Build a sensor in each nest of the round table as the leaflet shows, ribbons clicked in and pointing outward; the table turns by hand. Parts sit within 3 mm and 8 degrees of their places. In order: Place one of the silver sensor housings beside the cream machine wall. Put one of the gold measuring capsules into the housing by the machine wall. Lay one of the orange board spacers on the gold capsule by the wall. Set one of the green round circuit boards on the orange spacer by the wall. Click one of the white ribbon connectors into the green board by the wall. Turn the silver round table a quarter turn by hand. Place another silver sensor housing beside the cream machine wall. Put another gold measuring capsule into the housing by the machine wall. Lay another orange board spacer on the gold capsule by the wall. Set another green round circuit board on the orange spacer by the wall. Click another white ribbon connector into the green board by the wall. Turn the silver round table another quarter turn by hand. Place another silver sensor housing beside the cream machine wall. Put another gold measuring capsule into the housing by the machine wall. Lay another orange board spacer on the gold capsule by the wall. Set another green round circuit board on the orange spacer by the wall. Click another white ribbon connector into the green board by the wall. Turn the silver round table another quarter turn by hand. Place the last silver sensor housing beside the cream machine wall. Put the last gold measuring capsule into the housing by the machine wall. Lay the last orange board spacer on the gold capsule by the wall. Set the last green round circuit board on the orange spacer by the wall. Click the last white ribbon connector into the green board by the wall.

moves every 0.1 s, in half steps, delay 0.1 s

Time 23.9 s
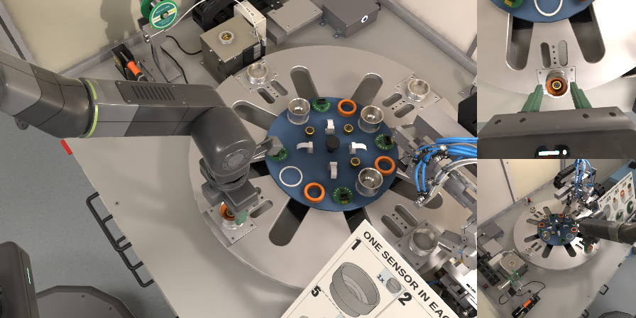C559 R489710346500600500558500419052e423588328

hold
R505478509500502500500
R515462523500506500481
R532468550500518500500
R546484572500530500500
R555496584500536500500
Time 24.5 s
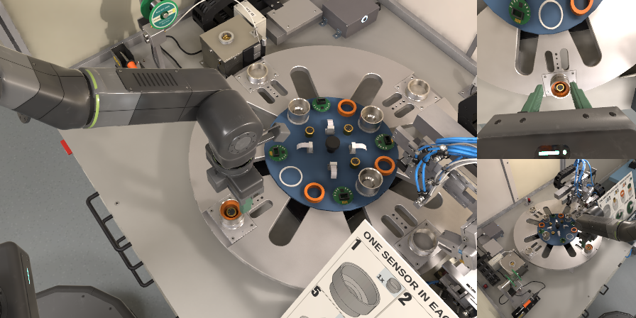C559 R493704351500600500552500415052e423589330

R556498586500538500500
R555500584501536498500
R551504579501534498500
R538516560501528498500
R523526535501522498500
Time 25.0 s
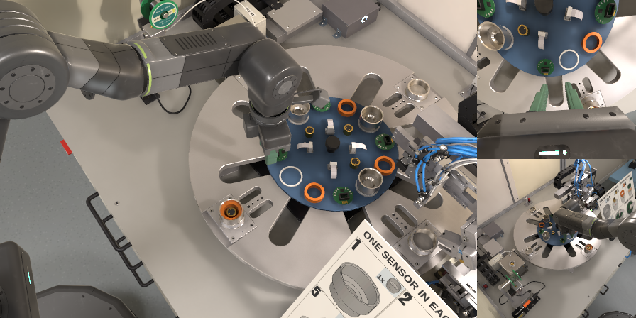C559 R509705377500600500518500402033e434605345

R510516513501512498500
R502504504
R498498499
hold
hold
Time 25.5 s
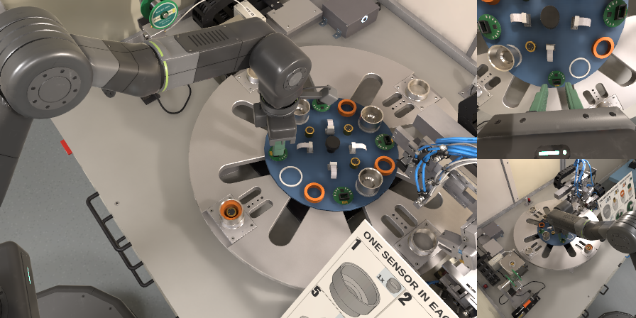C559 R512708380500600500510500401033e436608346

hold
R498512499
R500524500
R498526499
R498520499
